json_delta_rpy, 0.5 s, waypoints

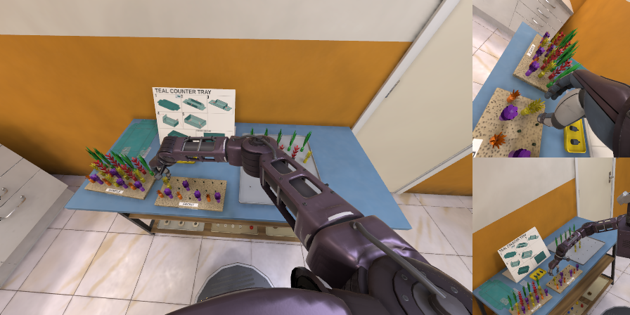R 526 194 126, 0 0 -100, 58 82 0, 32, tips 13 18 105, 20 58 106, 6 66 107, -9 34 55, -18 33 50. Base. Head -12 50. Camera 128 -15 646, 63 -13 -77, -20 -98 0

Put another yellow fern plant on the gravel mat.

{"arm": {"position": {"x": 1.1, "y": -193.8, "z": 34.6}, "rotation": {"roll": 0.0, "pitch": 0.2, "yaw": 4.4}, "grip": 0.35, "thumb": {"thumb_x": 0.0, "thumb_y": 0.9, "thumb_z": -0.5}, "index": {"index_x": 0.0, "index_y": 0.8, "index_z": 0.0}, "middle": {"middle_x": 0.0, "middle_y": -6.1, "middle_z": -1.7}, "ring": {"ring_x": -0.1, "ring_y": 0.1, "ring_z": 0.0}, "little": {"little_x": 0.6, "little_y": -0.3, "little_z": -0.2}}}
